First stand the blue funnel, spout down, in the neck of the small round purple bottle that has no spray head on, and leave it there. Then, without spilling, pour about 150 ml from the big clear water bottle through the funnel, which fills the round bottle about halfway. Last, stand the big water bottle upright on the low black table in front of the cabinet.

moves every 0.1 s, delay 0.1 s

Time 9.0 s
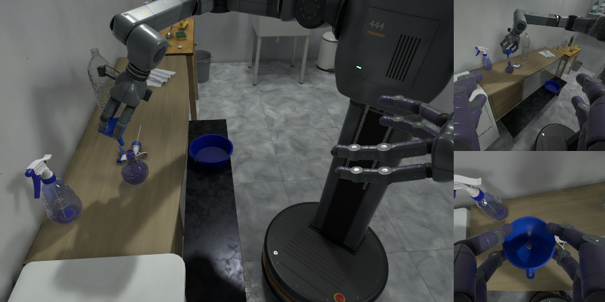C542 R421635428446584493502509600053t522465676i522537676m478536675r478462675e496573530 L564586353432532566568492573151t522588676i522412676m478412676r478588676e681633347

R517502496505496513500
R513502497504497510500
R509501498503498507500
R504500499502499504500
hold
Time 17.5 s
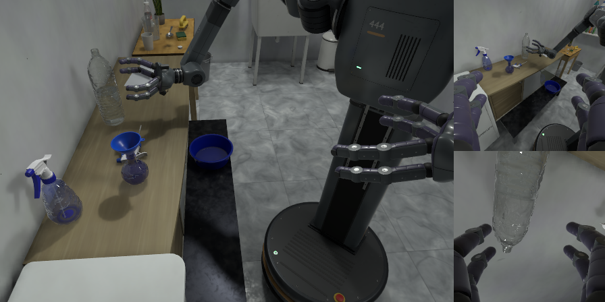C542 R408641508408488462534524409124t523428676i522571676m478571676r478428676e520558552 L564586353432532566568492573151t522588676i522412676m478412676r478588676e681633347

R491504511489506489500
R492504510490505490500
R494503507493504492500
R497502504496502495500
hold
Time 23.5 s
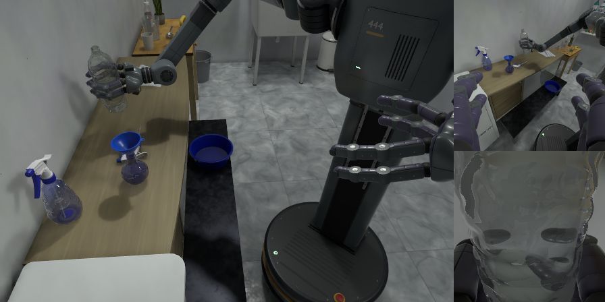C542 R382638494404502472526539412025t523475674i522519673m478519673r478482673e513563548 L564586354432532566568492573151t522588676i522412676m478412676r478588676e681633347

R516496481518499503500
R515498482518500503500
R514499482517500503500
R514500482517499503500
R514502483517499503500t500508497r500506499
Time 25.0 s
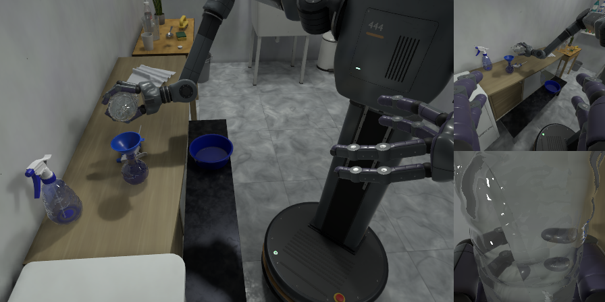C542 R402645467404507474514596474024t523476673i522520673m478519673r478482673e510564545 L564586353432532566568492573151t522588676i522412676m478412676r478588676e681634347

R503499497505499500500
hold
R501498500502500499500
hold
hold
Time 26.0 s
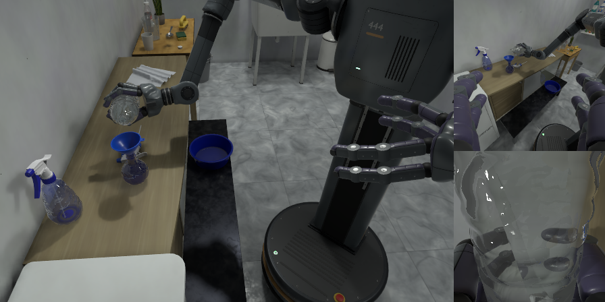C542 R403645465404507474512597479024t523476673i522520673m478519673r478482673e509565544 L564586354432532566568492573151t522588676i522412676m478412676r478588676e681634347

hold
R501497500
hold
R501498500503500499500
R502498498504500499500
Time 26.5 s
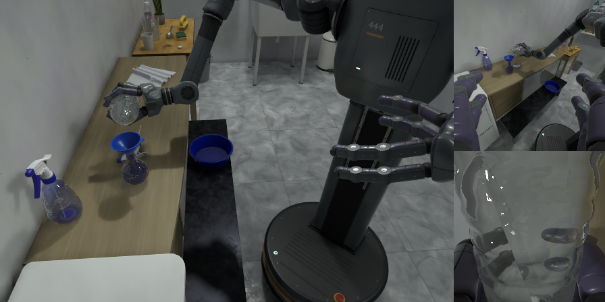C542 R403645465404507474512597479024t523476673i522520673m478519673r478482673e509565545 L564586353432532566568492573151t522588676i522412676m478412676r478588676e681634347

R502497496505500500500
R502496496507500500500
R502495498508500500500
R502493498508500501500
R502492498507500501500t500508499i500487497m500488497r500512497
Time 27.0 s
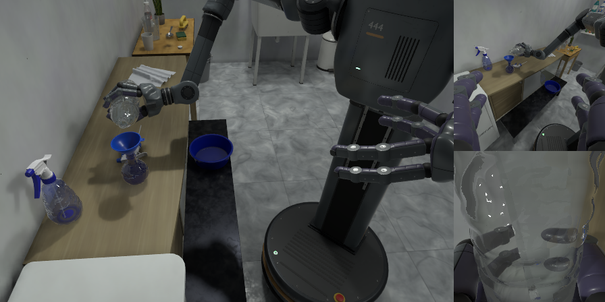C542 R404644464403507475511599487024t523476673i522520673m478519673r478482673e509565544 L564586353432532566568492573151t522588676i522412676m478412676r478588676e681634347

R502492498507500500500
R501493499506500500500
R501495500505500500500t499509498i500486496m500487497r500511497
R501496501
hold
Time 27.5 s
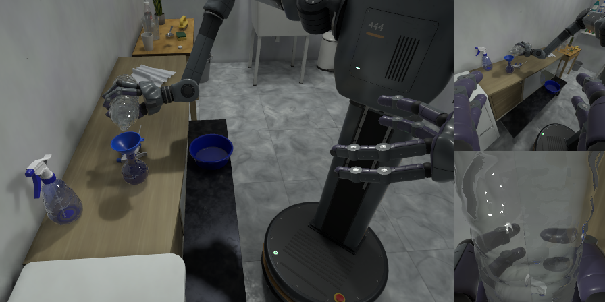C542 R404641463403507475508600496023t522476674i522519673m478518673r478484672e509564545 L564586353432532566568492573151t522588676i522412676m478412676r478588676e681634347

R501497500502500499500
R501497500
hold
hold
hold
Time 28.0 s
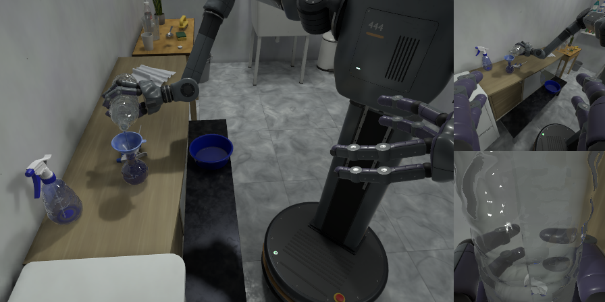C542 R404641463403507475508600497023t522476674i522518673m478518673r478484672e510563545 L564586353432532566568492573151t522588676i522412676m478412676r478588676e681634347

hold
hold
R501497500502500499500
hold
hold
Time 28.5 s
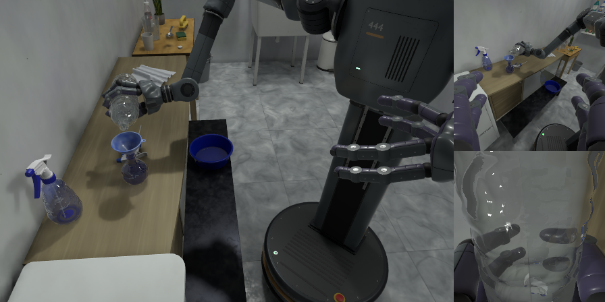C542 R404641463403507475508600497023t522476674i522518673m478518673r478484672e510563545 L564586353432532566568492573151t522588676i522412676m478412676r478588676e681634347

hold
hold
hold
hold
hold
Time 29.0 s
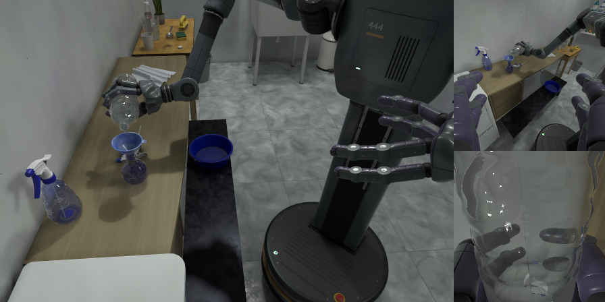C542 R404641463403507475508600497023t522476674i522518673m478518673r478484672e510563545 L564586353432532566568492573151t522588676i522412676m478412676r478588676e681634347

hold
hold
hold
hold
hold
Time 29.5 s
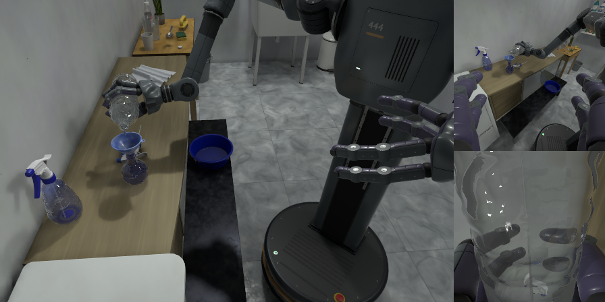C542 R404641463403507475508600497023t522476674i522518673m478518673r478484672e510563545 L564586353432532566568492573151t522588676i522412676m478412676r478588676e681634347

hold
hold
hold
hold
hold
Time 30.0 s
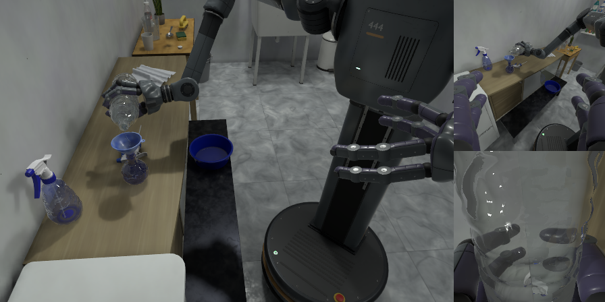C542 R404641463403507475508600497023t522476674i522518673m478518673r478484672e510563545 L564586353432532566568492573151t522588676i522412676m478412676r478588676e681634347

hold
hold
hold
R501497500
R501497500502500499500
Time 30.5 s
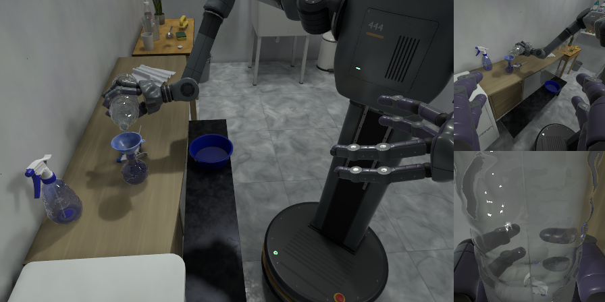C542 R404641463403507475508600497023t522476674i522518673m478518673r478484672e510563545 L564586353432532566568492573151t522588676i522412676m478412676r478588676e681634347

hold
hold
hold
hold
hold
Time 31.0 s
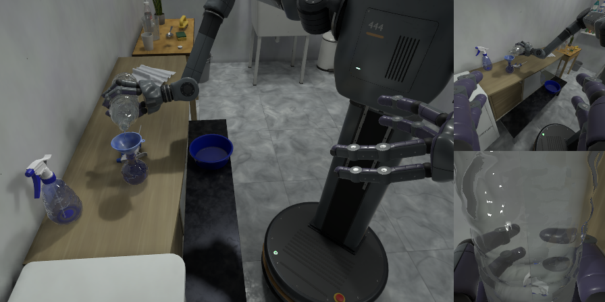C542 R404641463403507475508600498023t522476674i522518673m478518673r478484672e510563545 L564586353432532566568492573151t522588676i522412676m478412676r478588676e681634347

hold
hold
hold
hold
hold
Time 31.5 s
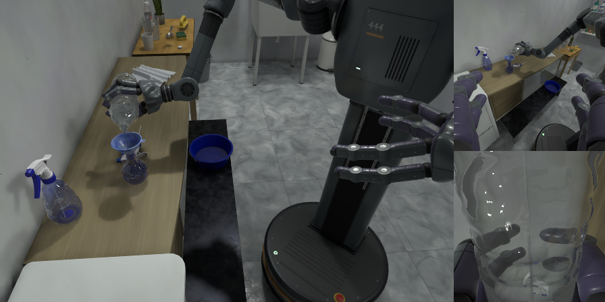C542 R404641463403507476508600498023t522476674i522518673m478518673r478484672e510563545 L564586353432532566568492573151t522588676i522412676m478412676r478588676e681634347

hold
hold
hold
hold
R501497500
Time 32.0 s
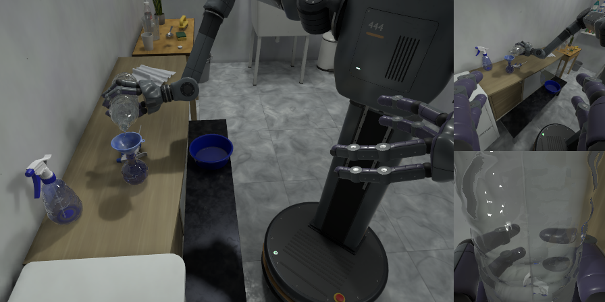C542 R404641463403507475508600498023t522476674i522518673m478518673r478484672e510563545 L564586353432532566568492573151t522588676i522412676m478412676r478588676e681634347

hold
hold
hold
hold
hold
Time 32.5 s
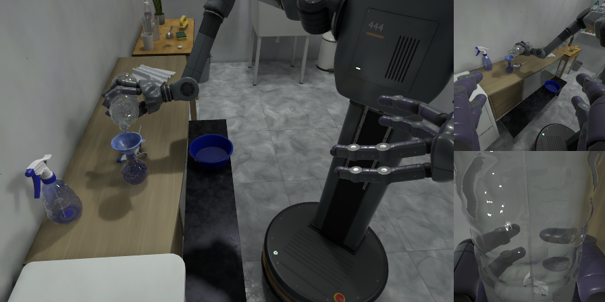C542 R404640463403507475508600498023t522476674i522518673m478518673r478484672e510563545 L564586353432532566568492573151t522588676i522412676m478412676r478588676e681634347

R501498500502500500500
hold
hold
hold
hold
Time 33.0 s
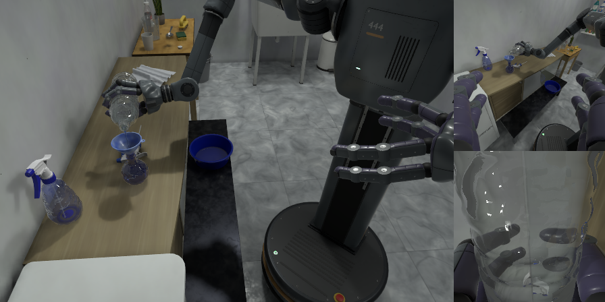C542 R404640463403507476507600499023t522476674i522518673m478518673r478484672e510563545 L564586353432532566568492573151t522588676i522412676m478412676r478588676e681634347

hold
hold
R501497500
hold
hold
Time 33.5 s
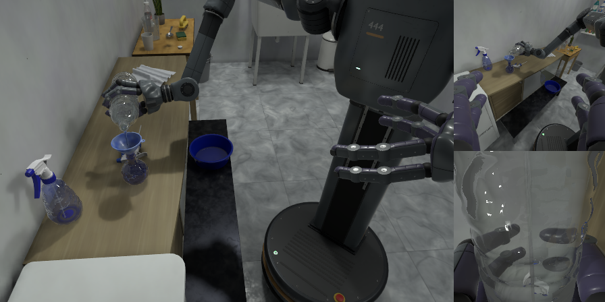C542 R404640463403507476507600499023t522476674i522518673m478518673r478484672e510563545 L564586353432532566568492573151t522588676i522412676m478412676r478588676e681634347

hold
hold
hold
hold
hold
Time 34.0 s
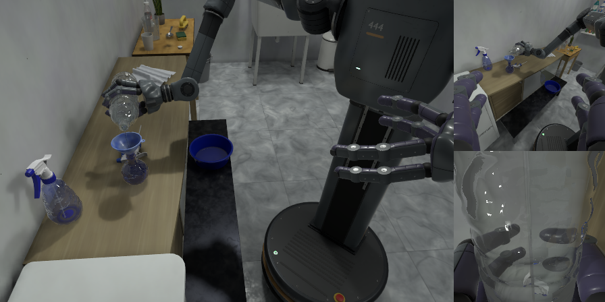C542 R404640463403507476507600499023t522476674i522518673m478518673r478484672e510563545 L564586353432532566568492573151t522588676i522412676m478412676r478588676e681634347

hold
hold
hold
hold
hold
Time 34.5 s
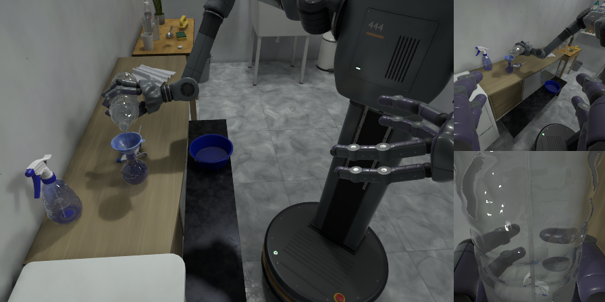C542 R404640463403507476507600499023t522476674i522518673m478518673r478484672e510563545 L564586353432532566568492573151t522588676i522412676m478412676r478588676e681634347

hold
hold
hold
hold
hold
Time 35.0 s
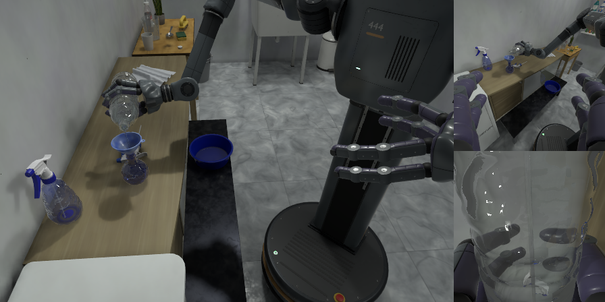C542 R404640463403507476507600499023t522476674i522518673m478518673r478484672e510563545 L564586353432532566568492573151t522588676i522412676m478412676r478588676e681634347

hold
R501497500502500499500
hold
hold
hold
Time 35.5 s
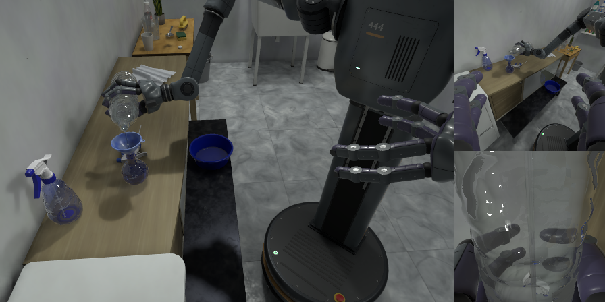C542 R404640463403507476507600500023t522476674i522518673m478518673r478484672e510563545 L564586353432532566568492573151t522588676i522412676m478412676r478588676e681634347

hold
hold
hold
hold
hold
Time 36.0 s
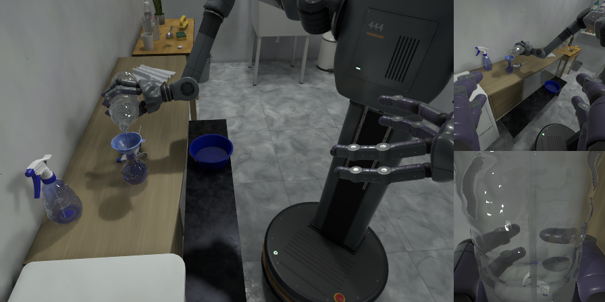C542 R404640463403507476507600500023t522476674i522518673m478518673r478484672e510563545 L564586353432532566568492573151t522588676i522412676m478412676r478588676e681634347

hold
hold
hold
hold
hold
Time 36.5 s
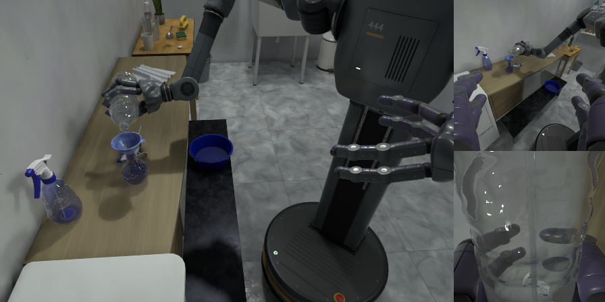C542 R404640463403507476507600500023t522476674i522518673m478518673r478484672e510563545 L564586353432532566568492573151t522588676i522412676m478412676r478588676e681634347

hold
hold
hold
hold
hold
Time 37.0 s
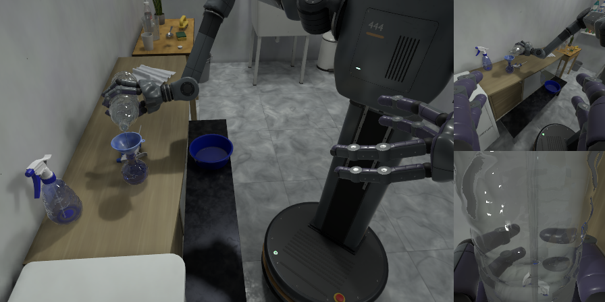C542 R404640463403507476507600500023t522476674i522518673m478518673r478484672e510563545 L564586353432532566568492573151t522588676i522412676m478412676r478588676e681634347

R501497500
hold
hold
hold
hold
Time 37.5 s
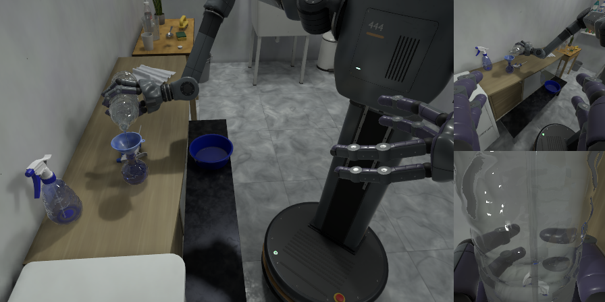C542 R404640463403507476507600500023t522476674i522518673m478518673r478484672e510563545 L564586353432532566568492573151t522588676i522412676m478412676r478588676e681634347

hold
hold
hold
hold
hold
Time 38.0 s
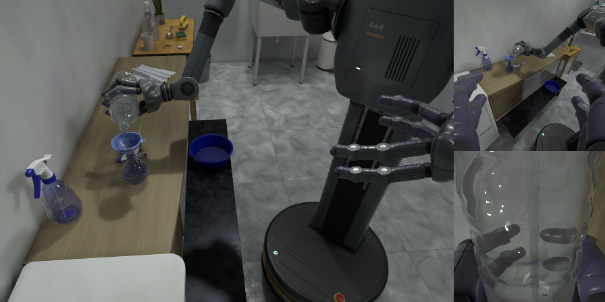C542 R404640463403507476507600500023t522476674i522518673m478518673r478484672e510563545 L564586353432532566568492573151t522588676i522412676m478412676r478588676e681634347

R501498500502500499500
hold
hold
hold
hold
